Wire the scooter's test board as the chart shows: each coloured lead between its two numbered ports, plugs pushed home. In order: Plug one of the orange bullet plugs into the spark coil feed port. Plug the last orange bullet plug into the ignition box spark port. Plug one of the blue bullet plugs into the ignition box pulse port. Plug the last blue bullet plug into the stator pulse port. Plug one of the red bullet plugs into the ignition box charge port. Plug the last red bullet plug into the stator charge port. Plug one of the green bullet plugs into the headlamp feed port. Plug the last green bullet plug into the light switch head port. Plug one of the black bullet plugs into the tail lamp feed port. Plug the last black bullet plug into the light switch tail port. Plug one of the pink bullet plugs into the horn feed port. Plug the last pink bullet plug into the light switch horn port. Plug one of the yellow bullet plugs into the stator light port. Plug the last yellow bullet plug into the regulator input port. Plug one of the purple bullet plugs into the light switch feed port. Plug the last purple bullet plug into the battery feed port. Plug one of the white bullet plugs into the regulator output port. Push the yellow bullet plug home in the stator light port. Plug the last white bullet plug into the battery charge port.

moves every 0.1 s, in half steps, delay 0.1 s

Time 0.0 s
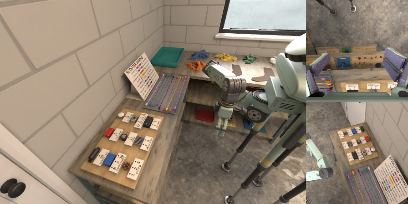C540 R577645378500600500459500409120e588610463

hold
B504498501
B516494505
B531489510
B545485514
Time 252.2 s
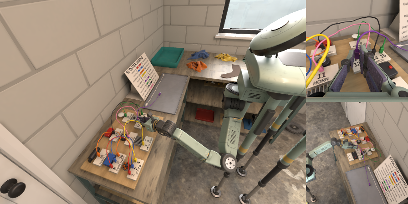C540 R467674419429535561566501575012e585693353

R480512514
hold
hold
hold
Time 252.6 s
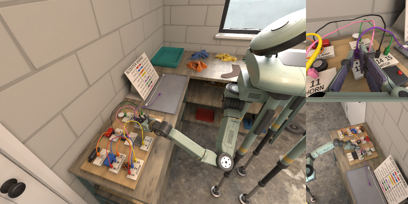C540 R463677422429535561565501576012e583694354

hold
hold
hold
hold
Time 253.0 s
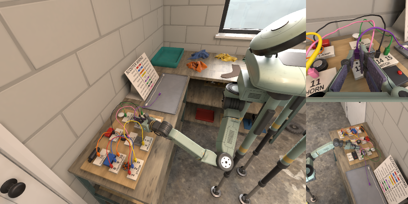C540 R463677421429535561565501576012e583693354

R500508500
R501516497502500499500
R501522497
R501520497
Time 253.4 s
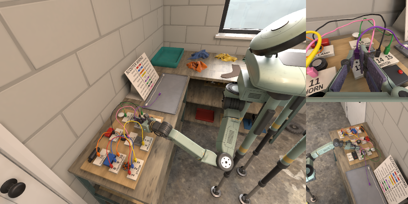C540 R463678421429535561565501576012e584695355

R500522500
R498524501
R498528501
R499530503
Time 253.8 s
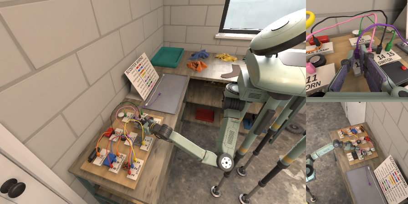C540 R463682421428533561565500576012e586698356

R497528503
R497522503
R496504501
R496494501
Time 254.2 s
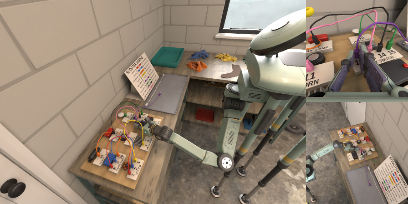C540 R464683421428532562565500576012e586699357

R498492501
hold
hold
R500496500501500504510
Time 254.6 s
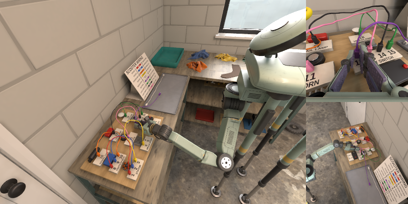C540 R463683421429536561565500576012e585697356

R500500500501500504508
hold
R500506500
hold
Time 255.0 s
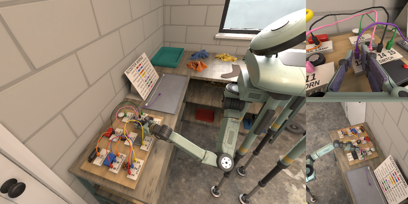C540 R463683421429534561565501576020e586698356

hold
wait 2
R510496492
R523488481
R539470468
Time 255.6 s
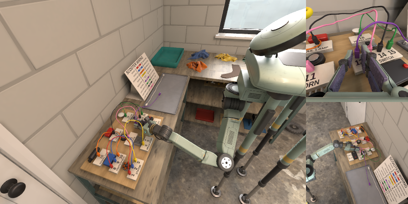C540 R464683420429534561565501576020e588698355

R551452464499498498500
R548432474500496494500
R538416488503492490500
R521414505505486483500
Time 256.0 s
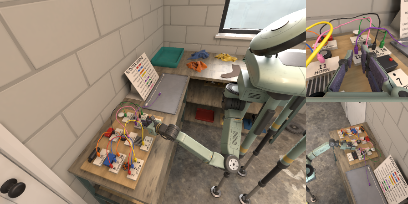C540 R474672414428536560563499577020e592692350

R513416517506482476500
R507420525507478472500
R509426529508476469500
R510432539508474469500
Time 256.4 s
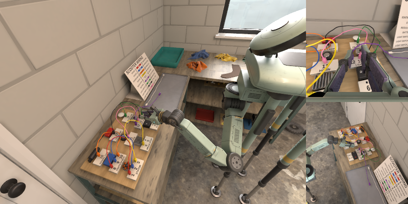C540 R477655417427546551551485585020e583673344

R513442546508474469500
R515450556508474469500
R517458564508474469500
R519472568508474469500
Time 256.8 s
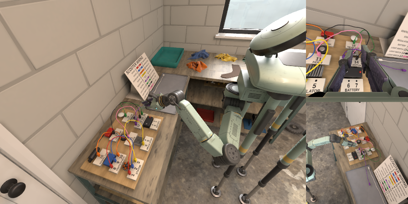C540 R479643427430559541530472591020e572653346

R521482573508474469500
R522490577508474469500
R522496577507476467500
R522502577507474467500
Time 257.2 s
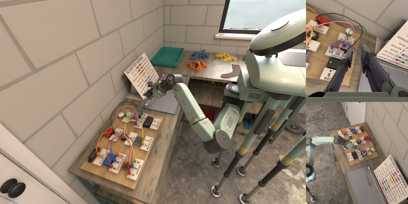C540 R484640443438571532505463593020e559637355

R522506577508474469500
R522510577506476470500
R522514577508476469500
R522520575508474469500
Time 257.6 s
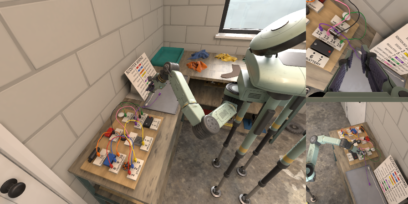C540 R488641459450583526480460589020e548627368

R523526573508474469500
R522530571508476469500
R522534571508476469500
R519540568506474470500e464508563
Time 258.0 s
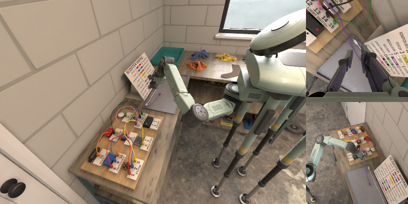C540 R493647474465591523456462581020e540624382

R521544567508474469500
R520548565508474469500
R519548561508476469500
R519550563508476469500
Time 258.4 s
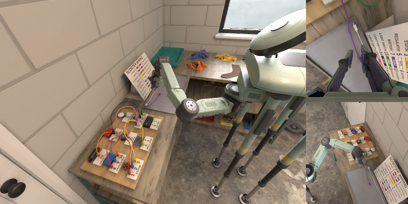C540 R497656487481596522434471569020e534628394

R519550563508474469500
R519550561508474469500
R519550561508474469500
R519552561509476471500
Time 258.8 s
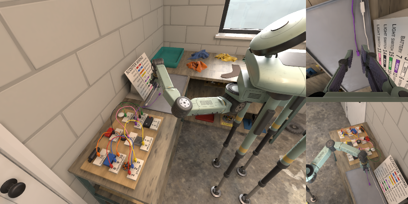C540 R500665498496597525419482556020e530632401

R516548560507478474500
R516544554505482479500
R513536546505486485500
R511526534504492492500
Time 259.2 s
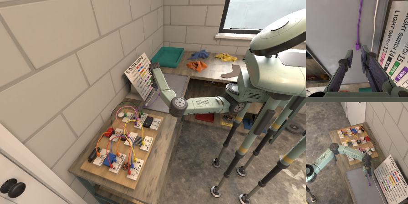C540 R504676512511595530409498541020e527640412

R506516521e497520514
R502508510e498512507
hold
R500500500500500500500
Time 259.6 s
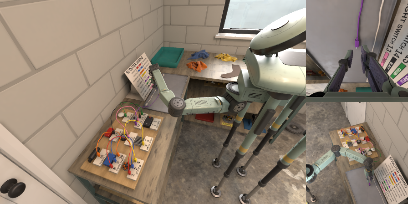C540 R505679516513594532408499539020e526642414

R500498500
R500502500
R500514500500502500500
R500526500500506500500
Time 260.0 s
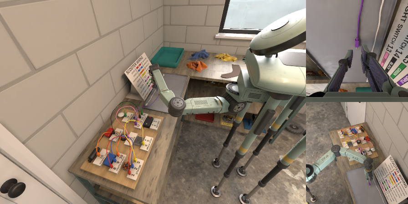C540 R505679516513594532408499539020e526643414

R498538501499508498500
R498544501499508498500
R498542501
R500532500
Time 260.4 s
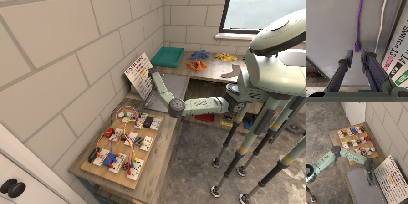C540 R505687516515594531410501544020e526647414

R500520500
R500512500
hold
hold
